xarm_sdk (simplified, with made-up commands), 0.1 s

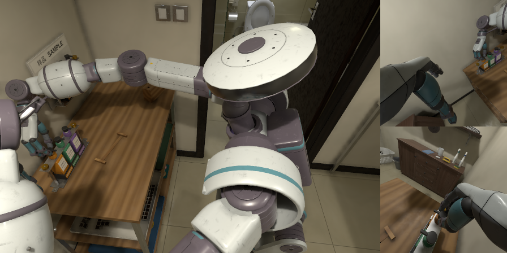R 862 4 1006, -17 -2 -98, -21 98 2, 15, tips 22 39 153, 34 76 155, 9 72 154. L 608 307 1306, 0 0 -100, -100 0 0, 119, tips 21 14 152, 30 -130 154, 6 -130 154. Base. Camera 157 497 1761, 14 -70 -70, -98 -20 1
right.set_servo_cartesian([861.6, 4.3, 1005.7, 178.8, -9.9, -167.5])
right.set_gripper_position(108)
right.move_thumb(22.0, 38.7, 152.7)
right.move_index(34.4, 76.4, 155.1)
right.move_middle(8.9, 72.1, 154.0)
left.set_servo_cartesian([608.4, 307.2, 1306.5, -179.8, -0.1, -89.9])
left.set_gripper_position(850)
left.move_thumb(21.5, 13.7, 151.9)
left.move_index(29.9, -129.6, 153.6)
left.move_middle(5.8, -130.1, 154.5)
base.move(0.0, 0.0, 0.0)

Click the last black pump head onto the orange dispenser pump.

right.set_servo_cartesian([861.1, 3.8, 1005.5, 178.9, -9.9, -167.5])
right.set_gripper_position(115)
right.move_thumb(21.6, 38.9, 152.4)
right.move_index(34.4, 77.4, 155.1)
right.move_middle(8.8, 73.0, 153.9)
left.set_servo_cartesian([607.6, 307.0, 1306.6, -179.8, -0.1, -89.9])
